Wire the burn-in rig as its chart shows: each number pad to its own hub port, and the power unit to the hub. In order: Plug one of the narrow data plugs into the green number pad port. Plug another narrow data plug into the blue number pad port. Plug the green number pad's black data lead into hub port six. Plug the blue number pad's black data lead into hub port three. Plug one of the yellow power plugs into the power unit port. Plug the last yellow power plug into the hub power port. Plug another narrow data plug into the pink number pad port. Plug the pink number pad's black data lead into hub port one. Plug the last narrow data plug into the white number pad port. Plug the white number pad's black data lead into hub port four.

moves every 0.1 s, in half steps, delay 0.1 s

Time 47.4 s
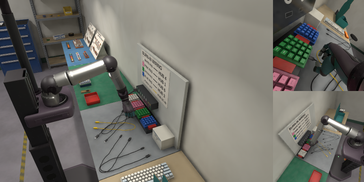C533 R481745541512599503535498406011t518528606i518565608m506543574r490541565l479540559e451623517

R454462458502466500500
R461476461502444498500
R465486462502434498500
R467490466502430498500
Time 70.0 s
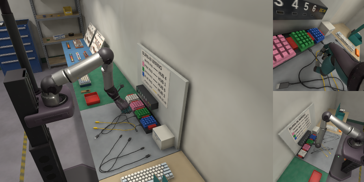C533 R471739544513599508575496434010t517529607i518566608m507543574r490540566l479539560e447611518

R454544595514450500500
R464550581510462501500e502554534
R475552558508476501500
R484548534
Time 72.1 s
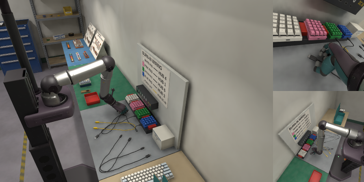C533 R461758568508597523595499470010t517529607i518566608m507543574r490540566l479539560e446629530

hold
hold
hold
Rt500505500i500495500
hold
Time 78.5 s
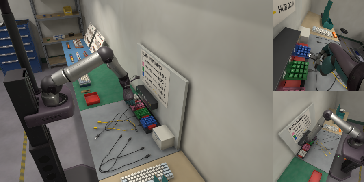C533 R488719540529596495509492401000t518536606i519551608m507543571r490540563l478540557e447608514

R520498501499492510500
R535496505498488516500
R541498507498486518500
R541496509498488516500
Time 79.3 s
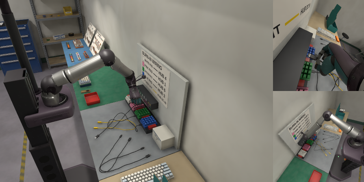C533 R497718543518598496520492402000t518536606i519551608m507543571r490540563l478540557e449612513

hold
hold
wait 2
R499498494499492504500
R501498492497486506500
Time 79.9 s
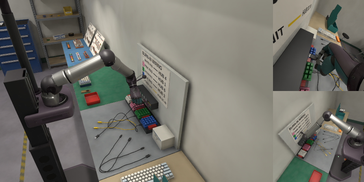C533 R497718543518598496520492402000t518536606i519551608m507543571r490540563l478540557e449612513

R501498490497480506500
R503498492498480502500
R505498493500484500500
R506498497
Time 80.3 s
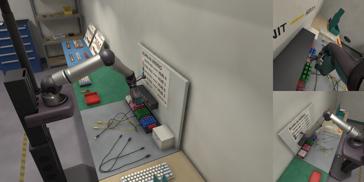C533 R498718542515599496529491405000t518536606i519551608m507543571r490540563l478540557e449611512

R508498501
R508498503
R506498503
R508498503
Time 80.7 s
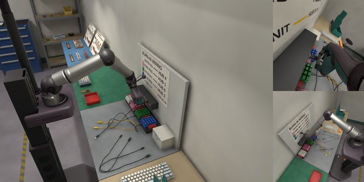C533 R499718542516599496533491406000t518536606i519551608m507543571r490540563l478540557e449611511

Rm500500499
Rt501505498
Ri501495497r500501499
Rt501506497i501494496l501500499
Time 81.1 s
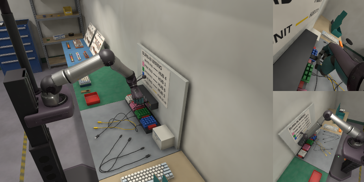C533 R500718542515599496533491406000t517536606i519551608m507543571r490540563l478540557e449611512

hold
Rt502508496i502493495m500501499r500500499
hold
hold
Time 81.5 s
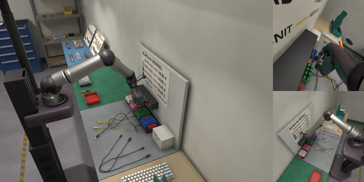C533 R500718542516599496533491406000t517537606i519551608m507543570r490541562l479540556e449611512

Rt501509495i501491494m500500499r500500499l500500499
hold
Rt502510494i501490493m500500498r500501498l500500499
R504498501
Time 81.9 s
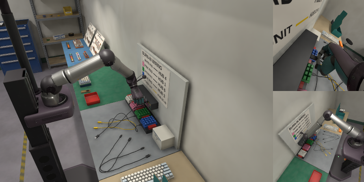C533 R500718542516599496532491406000t517537606i519551608m507544569r490541561l479540555e449611512

R508498503t502512494i502489493l500500499
R513498504
R517496504t502513493i502488492m500500499r500500499
R517496506t502513492i502487491l500501499
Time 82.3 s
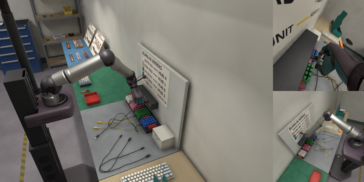C533 R500719542515599496533491406000t517537606i519551608m507544567r490542560l478540554e449612512

R517496506
Rt503515491i503486490m500500499r500501499
hold
R508496501i503485489m500500498r500501499l501500499
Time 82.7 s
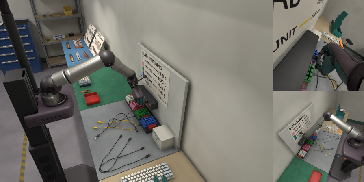C533 R501718543515599496533491406000t517537606i519551608m507544566r490542559l478541553e449613512

R504498499t503516490i504484488r500500499
R500498498
R497498496t503517489r500500499
R496498497t503518489i504483487m500501499l500500499
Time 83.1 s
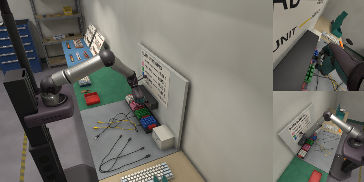C533 R501718543516599496533491406000t517538606i519551608m507544565r490542558l479541553e449612512

hold
R497496496t503519488i504482486r500501499l500501499
Rt503515490i504485489m500500499r499501498l500501499
Rt502511494i502489493m500500498l500501499
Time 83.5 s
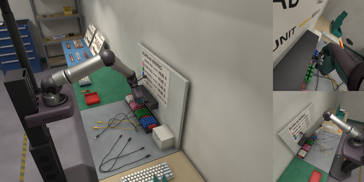C533 R501718543516599497533491406000t517538607i519551608m507545564r490543557l478541552e449612512

Rt502510495i502490494
hold
hold
R504500499
R508500501
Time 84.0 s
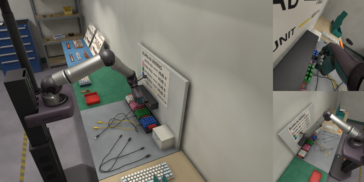C533 R501718543516599496533491406000t517537607i519551609m507545562r489543556l478542551e449611512

R513498504
R517498506t502512493i502488492m500500501
R521498507t503514492i503487490
R525498509t503516490i503485488
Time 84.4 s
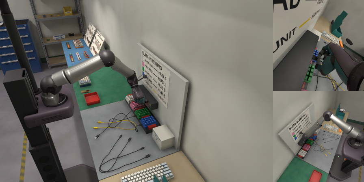C533 R501718543515599496532491406000t516537607i519551609m507545562r489543556l478542551e449612512

Rt504518489i504483487
Rt504519488i504482486
R519498506t504520487i505481485
R515498504
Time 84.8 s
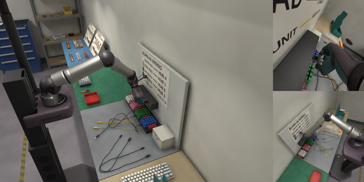C533 R501718543515599496532491406000t516538607i519552609m507545563r489543556l478542551e449613513

R510498501
R506498499
hold
hold
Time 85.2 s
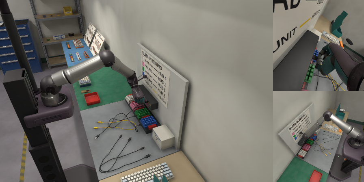C533 R501718543516599496533491406000t516538607i519552609m507545563r489543556l478542551e449612512

hold
hold
Rt503513491i503488490m499500502r500499502l500499501
Rt502502497i500502496m499499504r500499503l501498505
Rt501492500i499512499m500497508r501498508l501497506
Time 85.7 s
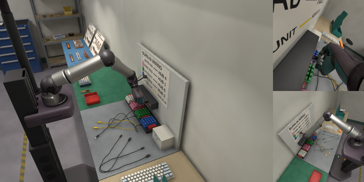C533 R501718543516599496533491406000t516538607i519552608m506545564r490542557l478542551e449612512

Rt501490501i498514500m500499509r500499505l501498507
Rt501488502i498514501
Rt503491502i499506501r500500502l500500502
Rt504494501i500501500m500500502r500500502l500500501
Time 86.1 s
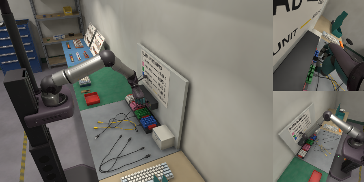C533 R502719543516599496532491406011t514529606i517567608m506543573r490541563l479539559e449612512

R498494500t503498500i500498500m500500501r500500502
R494482497t500503500r500500502
R489464493t499504500
R468456484t499503500r500499501
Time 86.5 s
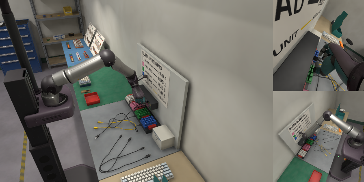C533 R502717543516599496533492406013t518527607i517566608m506543574r490541565l478539559e449612512

R440456472
R409468455
R390480446
R377496440
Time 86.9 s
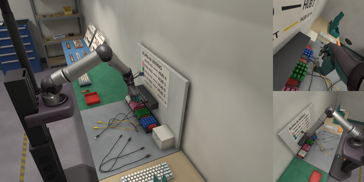C533 R492711539516599497533491406011t517529607i517566608m506543574r490540566l478539559e446603508

R375506440
R383514441500488502500
R398516449500474500500
R420516456500456500500e485472482
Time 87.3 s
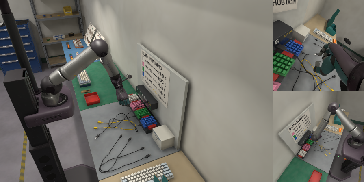C533 R472712529516599497536492407011t517529607i517566608m506543574r490540566l478539559e442594504

R437516464502442500500
R452516470502434500500
R456516473502430500500
R459514477502430502500
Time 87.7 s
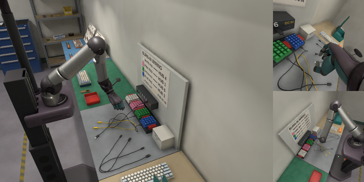C533 R462715524517599503564492423011t517529607i517566608m506543574r490540566l478539559e440589502

R461514479502430502500
R463514481502430502500
R465514482504428501500e508506455
R465514482504428501500e513510444
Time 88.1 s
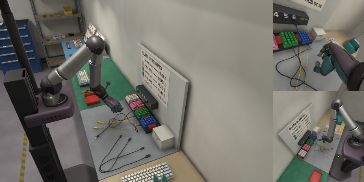C533 R456717521513599510589493455011t517529607i517566608m506543574r490540566l478539559e439587498

R468514484504428501500e515514433
R468514484504430501500e513514430
R470516486504430501500
R470516486504430501500
